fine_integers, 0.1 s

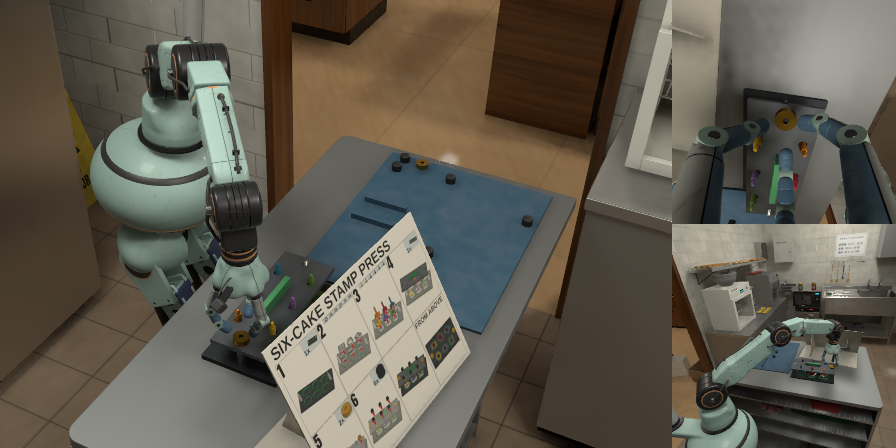R 372 -557 108, 0 0 -100, -86 50 0, 40, tips 0 -28 146, 26 11 146, -22 16 146. Base. Camera 859 -1611 1211, -23 76 -61, 95 30 2
37246,-55740,10831,-15655,27229,-11,3963,0,-2759,14619,2641,1092,14621,-2223,1581,14646,0,0,0

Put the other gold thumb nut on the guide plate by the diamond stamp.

38149,-52064,12831,-16128,26951,-10,4040,0,-2803,14557,2441,1392,14621,-2423,1381,14646,0,-4,0
